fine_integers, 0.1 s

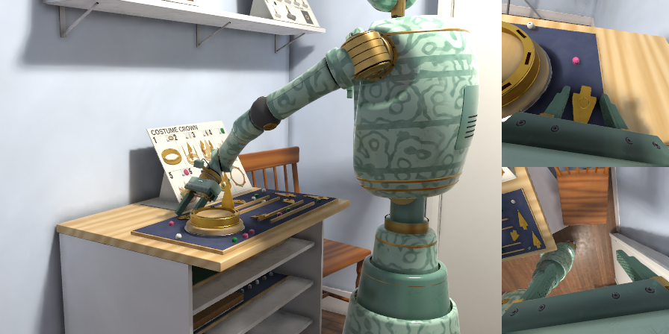R 351 -448 370, 0 0 -100, 0 -100 0, 110. L 579 312 28, 15 70 -70, 98 -21 0, 56. Base. Camera -443 1532 438, 54 -83 -17, -84 -54 0
35088,-44791,37023,31408,24,1,11000,57948,31212,2759,-19626,-15855,-8227,5598,0,0,0

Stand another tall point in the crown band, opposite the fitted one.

35120,-44759,37017,31406,23,-1,11000,57975,31256,2673,-19657,-15902,-8231,5593,7,-9,0
